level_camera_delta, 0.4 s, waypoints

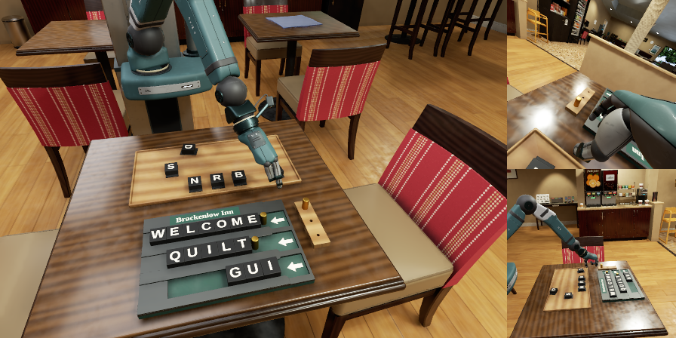R 58 506 608, 29 95 8, 31 -1 -95, 32, tips 15 14 124, 15 80 126, 6 43 74. Camera 1328, 1 62 78, 100 -1 0

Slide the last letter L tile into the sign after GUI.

R509509583503493496500t500500500i500500500m499500500
